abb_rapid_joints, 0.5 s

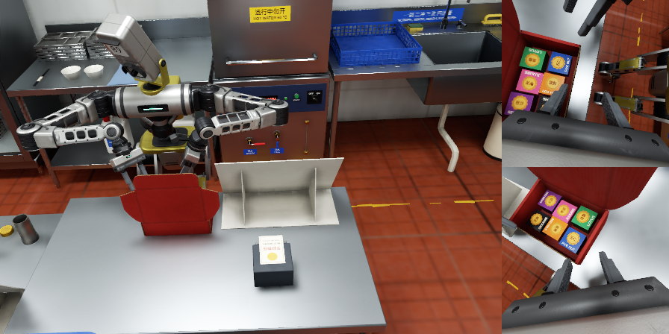R joints 93 40 -90 135 -114 73 58, 371 -40 926, 41 33 -85, 65 -76 2, 50. L joints 91 62 -83 130 -72 68 -25, 328 115 942, -1 -50 -87, -100 2 0, 63. Torso joints 334. Base. Camera 1526 370 1867, -79 0 -61, 3 100 -5
T_ROB_R: MoveAbsJ [93.2,40.1,-89.7,134.9,-113.9,72.6,58.0], vmax, fine, tool0;
T_ROB_R: g_MoveTo 50.5;
T_ROB_L: MoveAbsJ [90.5,62.5,-82.6,130.3,-72.5,68.5,-24.9], vmax, fine, tool0;
T_ROB_L: g_MoveTo 63.5;
Set_torso [334.0];
Set_base [0.0,0.0,0.0];

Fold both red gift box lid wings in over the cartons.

T_ROB_R: MoveAbsJ [92.3,29.5,-90.5,130.8,-121.2,85.4,82.8], vmax, fine, tool0;
